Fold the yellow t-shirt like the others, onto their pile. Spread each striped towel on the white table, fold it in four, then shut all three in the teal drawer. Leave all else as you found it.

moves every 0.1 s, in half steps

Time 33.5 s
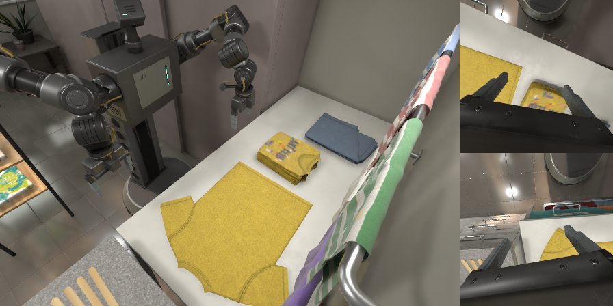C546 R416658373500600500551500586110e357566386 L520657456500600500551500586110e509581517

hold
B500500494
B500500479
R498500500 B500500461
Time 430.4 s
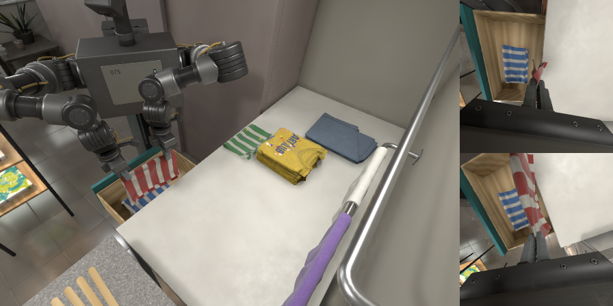C546 R418670387512599510567500426004e351584373 L448670413500600500567500426004e504578424

R496510514500472500500 L467508546502472500500
R496508512500478502500 L475508535500478500500
L485504518500488500500
R500500502500496500500
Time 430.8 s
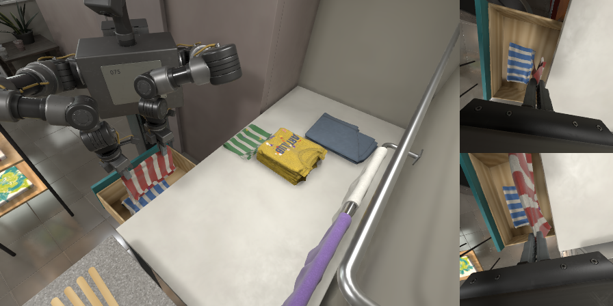C546 R417672389510599512576500435004e352584373 L443672419500600500576500435004e500579422

hold
hold
L500500500
hold
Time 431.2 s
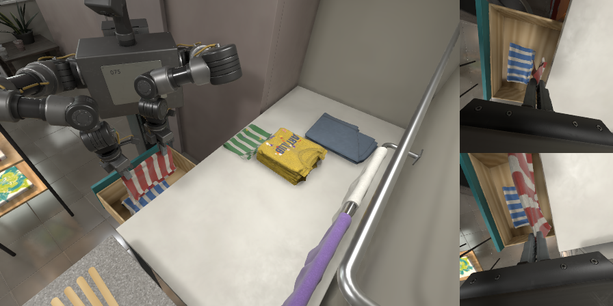C546 R418672389510599512576500435004e352585373 L443672419500600500576500435004e500579422

hold
hold
hold
hold
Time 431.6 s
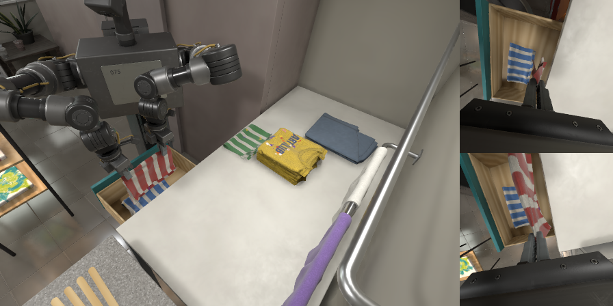C546 R418672389510599512576500435004e352585373 L443672419500600500576500435004e500579422

hold
hold
hold
hold
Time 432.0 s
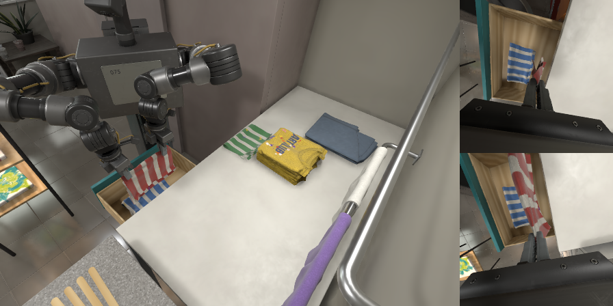C546 R418672389510599512576500435004e352585373 L443672419500600500576500435004e500579422

R500512502 L500512502e498502498
R502526502 L502526502
R501544504 L501544504
R501556504 L501556504
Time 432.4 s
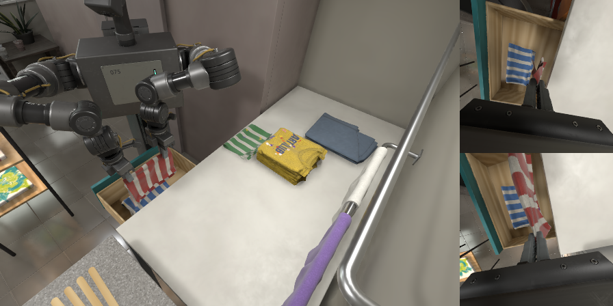C546 R418677390510599512576500435004e353588372 L443678420500600500576500435004e499582420

R499564504 L501564506
R499564504 L499564506
R499564506e511540492 L499564506
R499562506 L499562504
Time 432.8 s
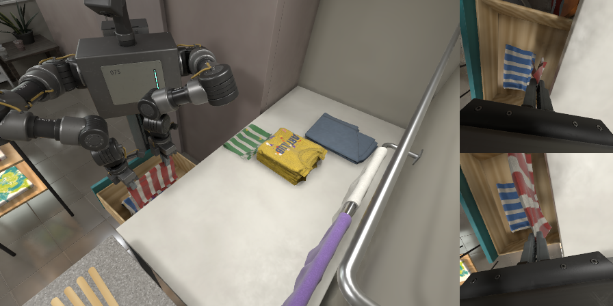C546 R418690390510599512576500435004e355597370 L443690421500600500576500435004e497592416

R497562504 L497562504
R497564504 L497562504
R495564503 L495564505e488550488
R493564505 L493564505
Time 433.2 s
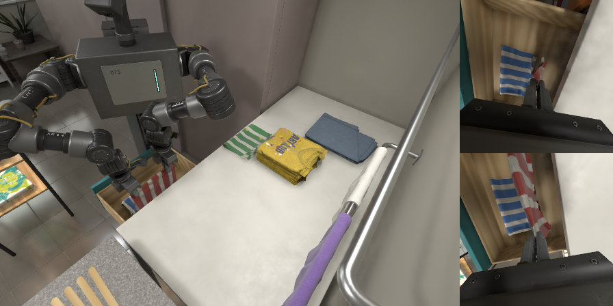C546 R417703391510599512576500435004e357606369 L443703421500600500576500435004e496603414

R491562509 L491562509
R486562512 L488560510
R482558515 L483556516
R477552519 L479554521502498502500
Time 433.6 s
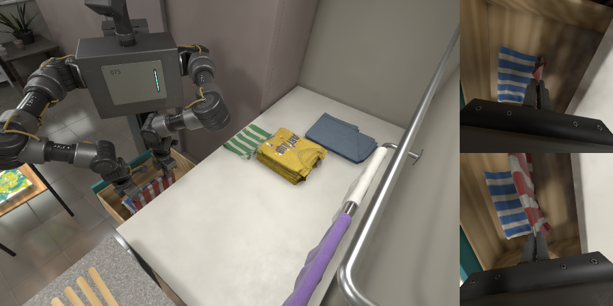C546 R414715394510599512576500435004e357615368 L440715424500600500576500435004e492614412

R470548526502498502500 L470548528
R465544531 L465546531502500502500
R462542535503500505500 L463542533502500502500
R461540533503500505500 L463540533503500505500
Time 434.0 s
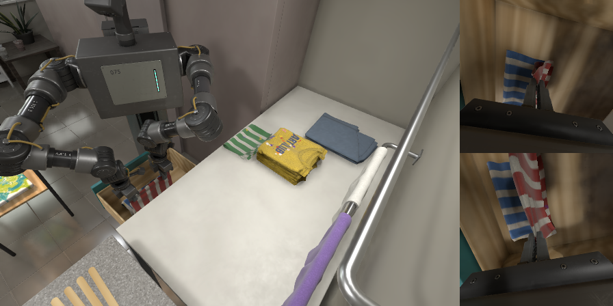C546 R407723400508599514576503435004e354623369 L433724429498600502576502435004e486624411

R463540533503500505500 L461538533503500505500
R460540535503500505500 L460538535503500505500e465538501
R460538537505500505500e489528504 L458538536505500507500e471548506
R460534537505500505500 L460534537505500507500e488566512
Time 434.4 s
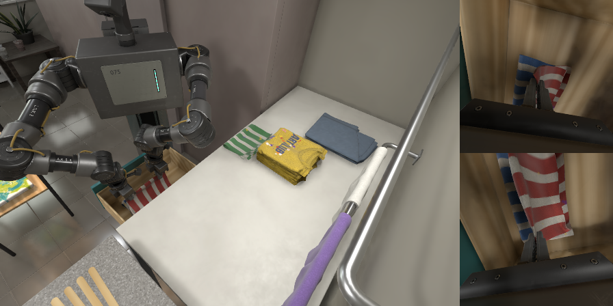C546 R400731406505599516576507435004e351629369 L425731436495600505576507435004e479633412

R465528529505500505500 L467528529505498507500e496560514
R474520524505500505500 L476520523503498505500e492542511
R486510512 L486510512
hold
